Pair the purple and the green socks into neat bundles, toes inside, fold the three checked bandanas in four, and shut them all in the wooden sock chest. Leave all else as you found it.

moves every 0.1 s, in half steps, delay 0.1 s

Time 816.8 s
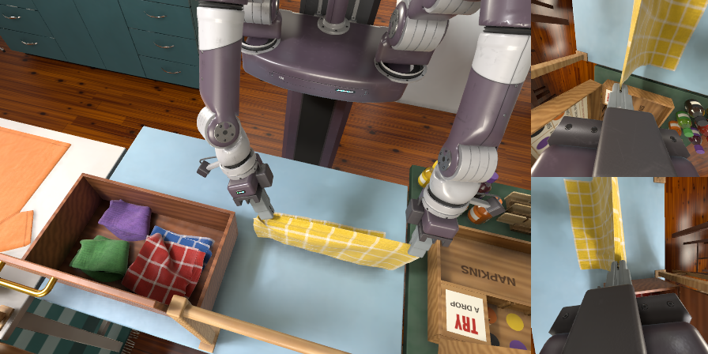C556 R506659330537589473488475404002e489552389 L580659312498596473525526593002e584548370

R485530465499504511500 L491532463500498500500
R487528464501502513500 L493532464
R488530465499502514500 L491532465500500500500
R488528468499504514500 L492530467
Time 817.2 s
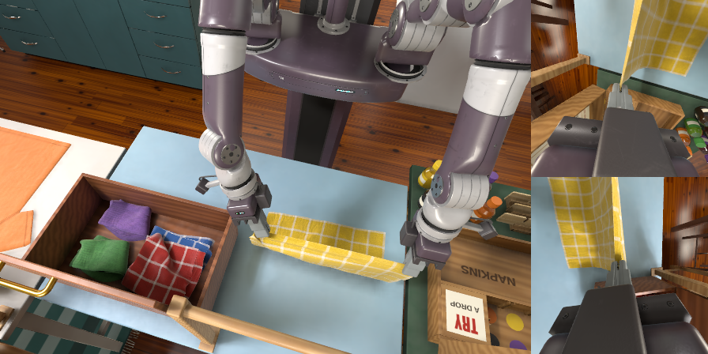C556 R504666322530591473489475404002e490561382 L578667303498597474525525593002e582557361

R486526472501504513500 L492526470
R489520478501502510500 L494520478
R491512487498502507500 L495512485
L499504493
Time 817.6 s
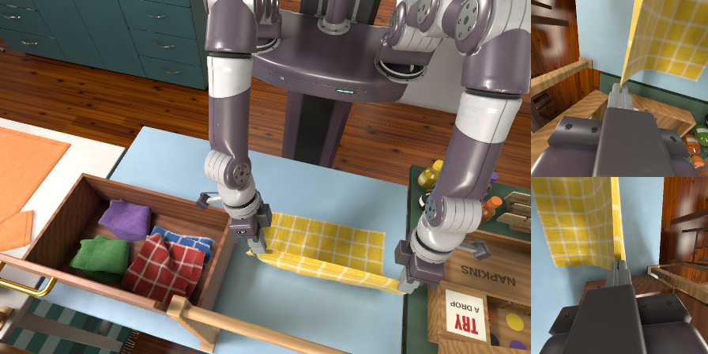C556 R503672316523593473489474404002e491566379 L576672297497597475525525593002e582563358

hold
hold
R496498501
hold
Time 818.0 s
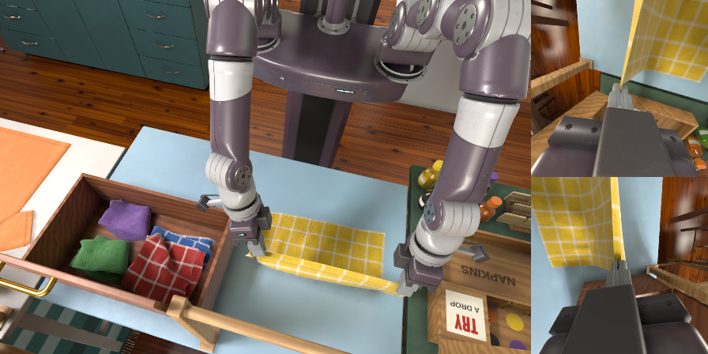C556 R503672316523593472489474404002e491566379 L576672297497597474525526593002e582563358

hold
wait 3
Re501508504
hold
Re501504502
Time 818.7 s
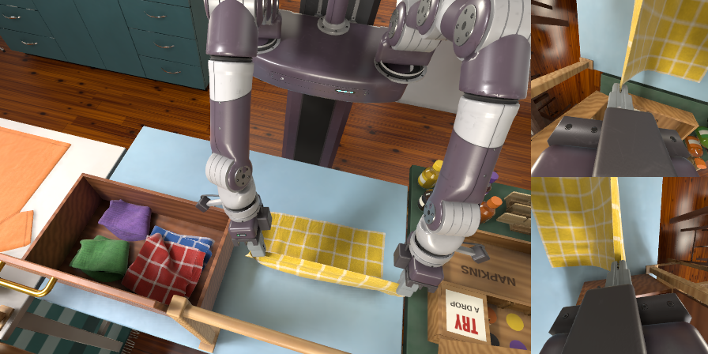C556 R503672316523593472489473404002e491566379 L576673297497597474525526593002e582564358

Re502512511
Re502522517 Le498502491
R497498505501502504500 L501500504
R495496504499502508500 L501500507
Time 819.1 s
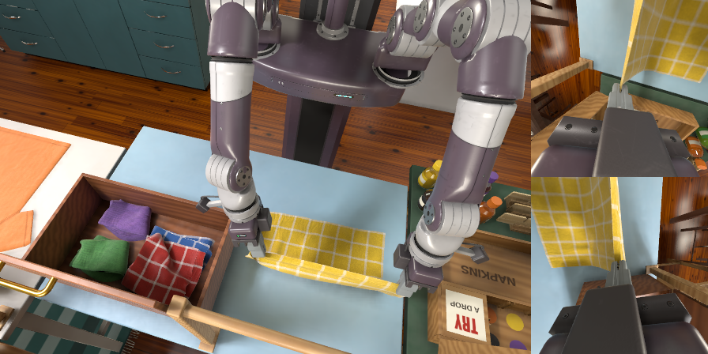C556 R503673316523593472489474404002e492569382 L576673297497597474525525593002e582564358

R498510510499500514500 L505510515497498500500
R498512513497500521500 L507510526494498500500
R501518520495500525500 L510514536
R504522526494500524500 L511518540494500500500
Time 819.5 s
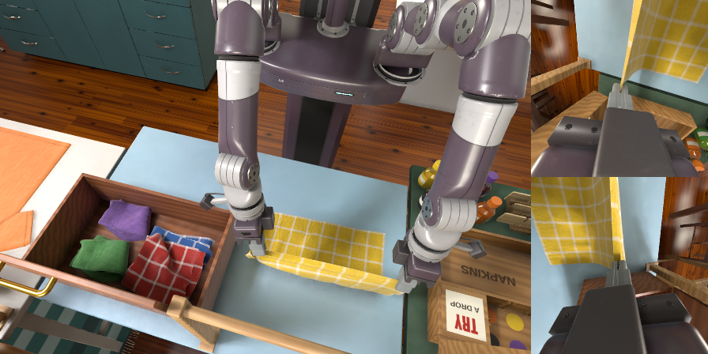C556 R503675318513595471492472404002e496568382 L577674301497596472525527593002e582562359

R504522529493498519500 L511520540493500501500
R504522529494496511500 L511524540492498499500
R505522530492494507500 L513524539492498499500
R506524532491494505500 L513526539492500499500
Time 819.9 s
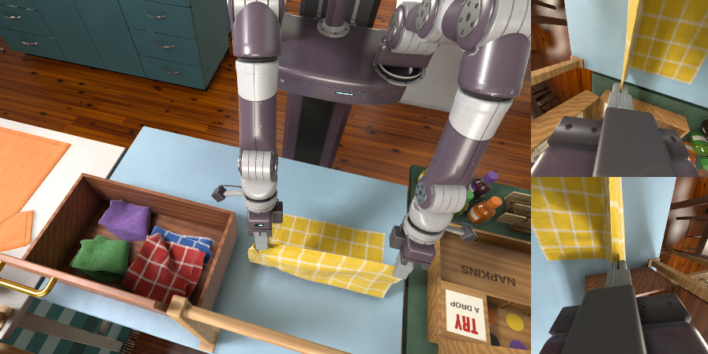C556 R504679323504594467497467406002e499568383 L579678308497595469525531592002e582561359

R508526533491494505500 L513526539493500501500
R507526536493492504500 L512526538493498501500
R505528536491490502500 L510528536492498499500
R505528533491490502500 L509530535492500499500
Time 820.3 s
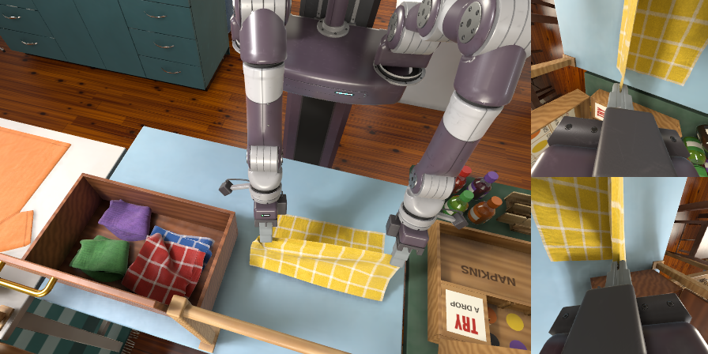C556 R506685330503593462503462407002e501570384 L581684316497593464525536590002e584563359

R506528534491490502500 L507530536490500501500
R506528532490488504500 L507530536490498501500
R509530532490486504500 L509532535490498501500
R509530532491486502500 L509532535490500501500
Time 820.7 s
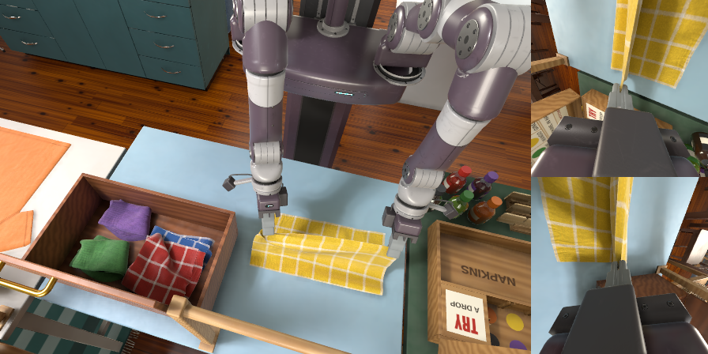C556 R508691337505590457512457411002e502573385 L582690324497591458525541588002e584569356

R508530530490484501500 L509532535491500502500
R508528527490482501500 L508532533491500502500
R507528526493482501500 L506534532490500504500
R507530526494480502500 L506534532491500505500
